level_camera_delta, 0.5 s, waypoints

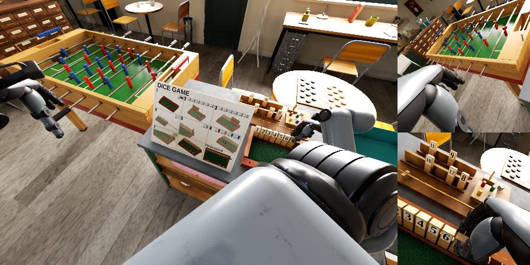R 443 548 367, -35 92 -15, 35 28 90, 10, tips 17 32 124, 25 59 124, 6 58 125, -14 43 57. L -363 270 244, 0 100 0, 56 0 -83, 96, tips 17 13 122, 29 -106 123, 6 -107 125, -18 -107 121. Base. Head -34 54. Camera 624, 0 81 59, 100 0 0

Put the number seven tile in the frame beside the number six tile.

R504489502500500500517t500491499i501511500m500513499r500499504 L500500500 B500500500
